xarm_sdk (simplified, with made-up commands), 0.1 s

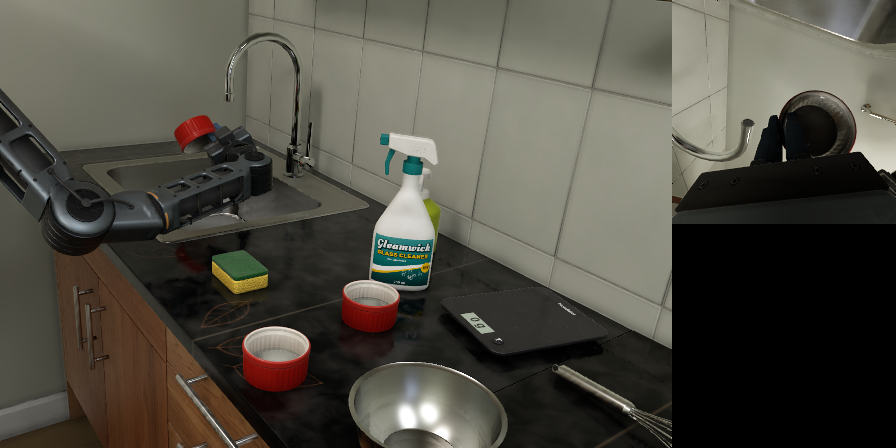R 777 -273 998, 60 79 12, -67 58 -46, 12. Camera -457 -1036 1370, 87 32 -37, 37 -92 8
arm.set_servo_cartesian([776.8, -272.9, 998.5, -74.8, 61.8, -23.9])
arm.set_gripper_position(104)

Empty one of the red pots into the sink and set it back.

arm.set_servo_cartesian([777.9, -269.3, 999.4, -92.9, 59.3, -40.1])
arm.set_gripper_position(3)
